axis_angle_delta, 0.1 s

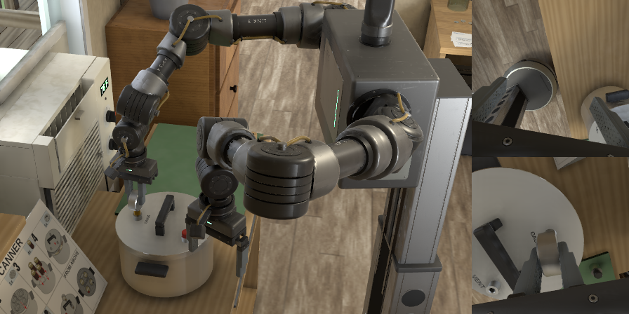R 593 -77 219, 0 0 -100, 93 -37 0, 22. L 400 316 369, 0 0 -100, 77 -64 0, 110. Base. Camera 441 1367 1334, -6 -82 -56, -100 6 2

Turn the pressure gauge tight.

right position: 0.0 0.0 0.0; rotation: 0.00 0.02 -1.00 1.0; gripper: 0.1
left position: 0.0 0.0 0.0
base: 0.0 0.0 0.0
